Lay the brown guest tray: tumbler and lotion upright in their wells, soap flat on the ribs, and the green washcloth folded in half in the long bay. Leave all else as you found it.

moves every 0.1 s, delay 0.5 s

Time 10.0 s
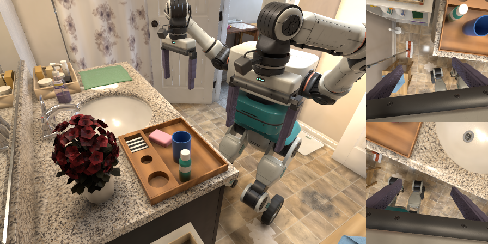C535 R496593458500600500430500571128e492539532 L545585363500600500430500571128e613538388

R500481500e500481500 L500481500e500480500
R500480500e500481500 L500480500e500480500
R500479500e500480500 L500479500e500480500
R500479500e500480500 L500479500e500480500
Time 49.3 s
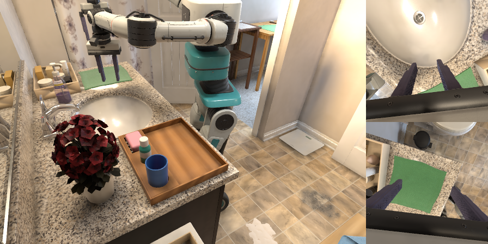C535 R385585572502600498581500559118e450515609 L416606496498600507401500485052e467539435

R494519500498503500500 L487501525501491502500
R497509500 L493500512501495501500
L498500504
hold
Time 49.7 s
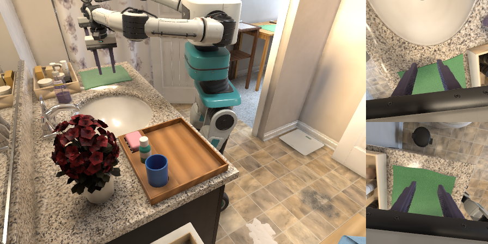C535 R378601573504600493587500549052e444528606 L406606517498600508408501461052e460540458

hold
R500500500
hold
R500505500 L500505499
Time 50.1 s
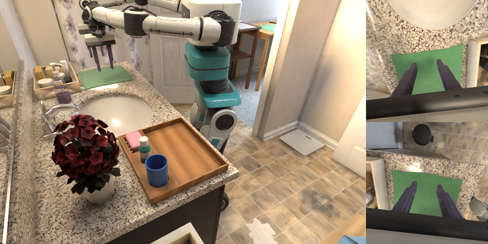C535 R376607573504599491588500547052e443532606 L403607524496600509412501453052e459540466

R500515499 L500515499
R500525499500501500500 L500525499
R500531499 L500532499500501500500
R500532500 L500532499
R500527500 L500527499
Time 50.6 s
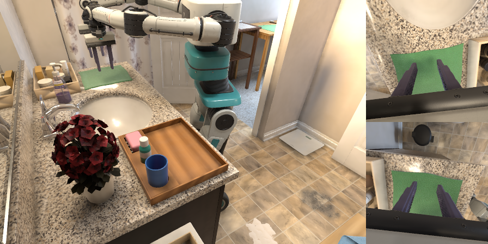C535 R376607573504600491588501547052e443532606 L402607524496600509412501453052e459541466

R500519500500500500460 L500520500500500501460
R500513500500500500460 L500513500500500501460
R500508500500500500460 L500508500500500500460
R500505500500500500490 L501506500500500500490
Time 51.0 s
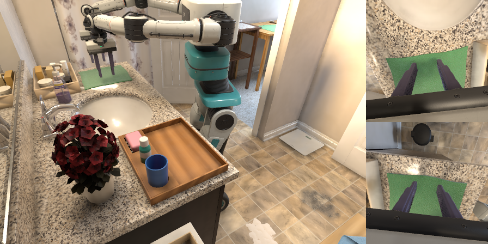C535 R377618573504599491589500546052e442538606 L403619524496600509411501454052e459547465

R500505501500500500490 L500506500500500499490
R500505501500500499490 L500506499500500499493
R500505501500500499490 L500506499500500500494
R500505501501500499490 L500506499500500500494
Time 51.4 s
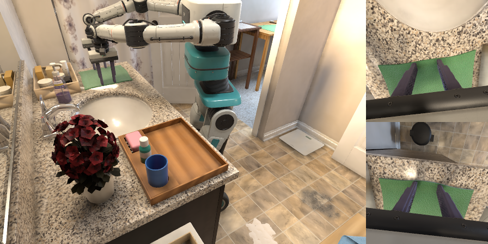C535 R377625573504599491589500546031e442541605 L402625524495599509411500454040e459550465

R500505501500500499490
R500505501500500500490
R500505501500500500490
hold
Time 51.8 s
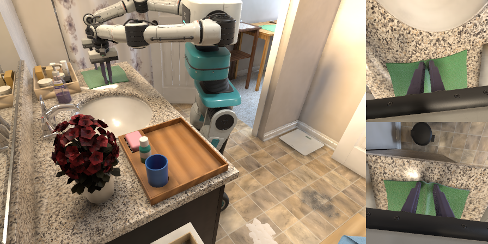C535 R376625573504599491589501546023e442541605 L403626524495599509411500454010e459550465

R501505501500500499492
R501505501500500499494
R500505501500500499494
R500505500500500499494
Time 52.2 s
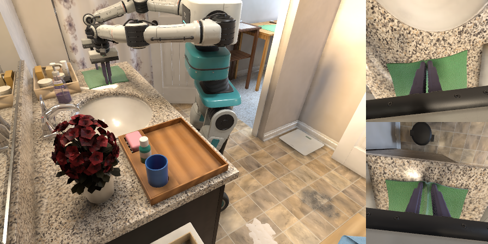C535 R376625573504600491589501546022e442541605 L403626524495599509411500454006e459550465

hold
R501505501
hold
R501503500 L500504499
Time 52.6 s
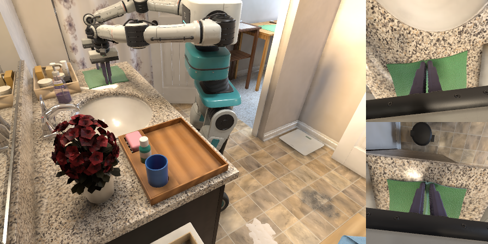C535 R376625573504599491589501546012e442541605 L403626524495599510411500454006e459550465

R503493499 L501496498
R504480498 L502485497
R505466496e504477504 L504472496
R506458495 L506464496
R507457495 L506462495
R508459495 L506463495
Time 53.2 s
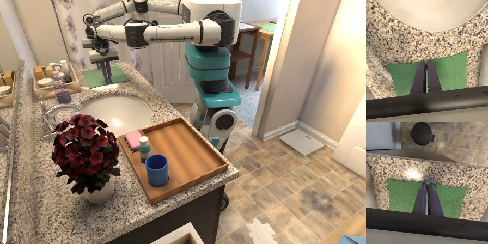C535 R377625573504599491589501546005e442540606 L403625524495599509411500454006e459550464

R513462492500500500500 L506464493
R519466489500502501500 L509466491
R526474486500507503500 L511471486499504501500
R531482484499511504500 L513477482498508503500
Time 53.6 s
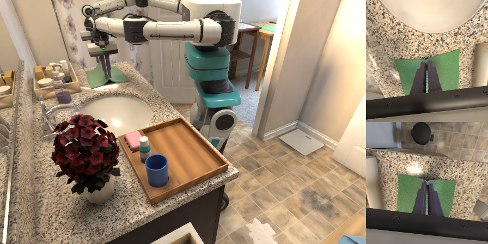C535 R379610571504599491589501546005e444530608 L405613522495599509411500454006e459542460

R535488483498513505500e520477522 L514482478499511504500
R536492482498512505500e519479518 L516486474499513505500
R537493481498512504500e517482514 L517490472498515506500
R536493481498512504500e516483510 L517492472498515506500
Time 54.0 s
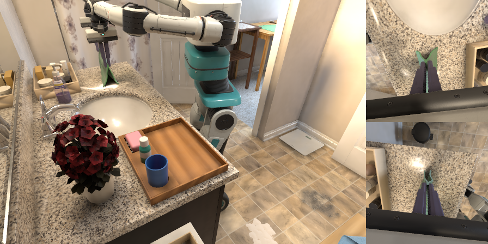C535 R385594567502600491590502543005e449520613 L408597518495599509411499454006e461534454

R537494482498512504500e515483506 L517492472498514505500
R536494483498511504500e514483503 L517492473498513505500
R530494486499509503500 L513494479498510504500
R522496490499507502500 L509497486499507502500
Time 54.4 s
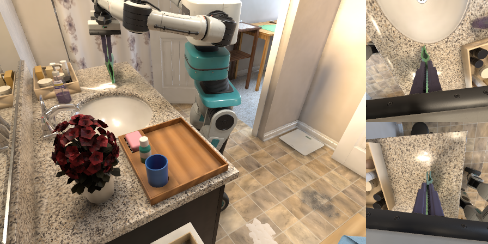C535 R401589559492599489596511526005e458511622 L415590508488599509405491471006e467530439

R512499494499504501500 L504499493
hold
hold
hold
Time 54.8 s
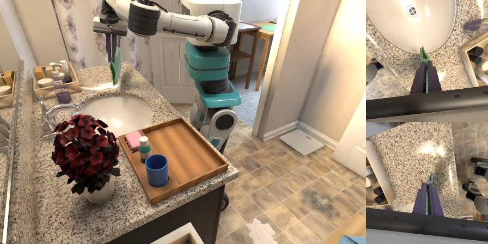C535 R417586551483598489598518509005e464503623 L422586496481598509402481492006e475530425

hold
hold
B500500505
B500500513
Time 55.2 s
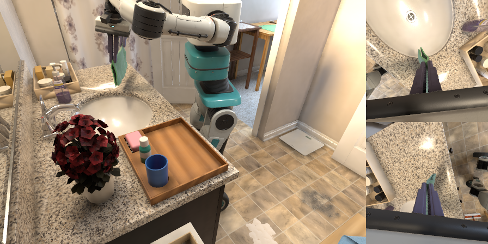C535 R421585549480597489598520504005e465502622 L423585493480598510402480496006e476530423

R500500500 B500500524
R500500499 L500500499 B500500534
B500500543
L500500499 B500500551
